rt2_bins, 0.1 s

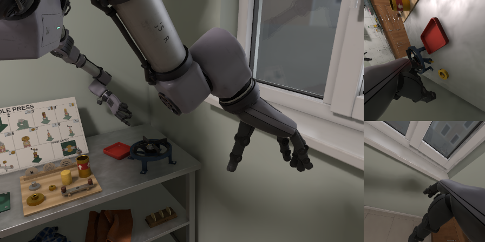R 487 -386 411, 0 0 -100, 100 0 0, 96, tips 15 -12 123, 26 105 124, 5 106 125, -16 106 122, -40 102 103. L 258 629 159, 86 16 -49, 2 94 35, 51, tips 24 -26 127, 27 -119 118, 5 -66 119, -11 -38 62, -27 -37 57. Base. Camera 253 -793 674, 19 91 -37, 98 -21 -1

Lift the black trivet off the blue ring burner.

0 128 128 128 128 128 128 0 128 128 128 128 128 128 128 128 128 128 128 128 128 128 128 128 128 128 128 128 128 1 128 129 127 128 128 128 128 125 128 128 127 129 128 128 128 128 128 128
